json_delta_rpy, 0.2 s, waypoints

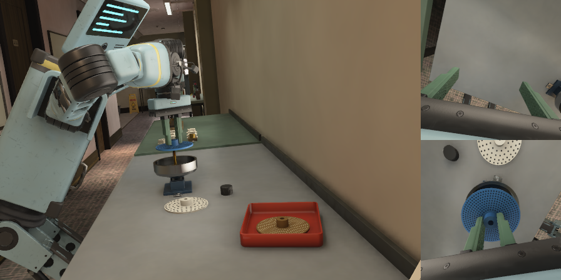R 347 -328 145, 0 -1 -100, -96 -29 0, 23. L 432 15 204, 0 0 -100, 0 -100 0, 110. Base. Camera 165 -1435 333, 25 95 -17, 96 -27 -9

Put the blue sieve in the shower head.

{"right": {"position": {"x": -2.1, "y": 0.2, "z": -2.7}, "rotation": {"roll": -0.7, "pitch": 0.3, "yaw": -0.4}, "grip": 0.00}, "left": {"position": {"x": 0.3, "y": 0.2, "z": -0.1}}, "base": {"forward": -0.4, "left": 0.3, "turn_left": 0.0}}
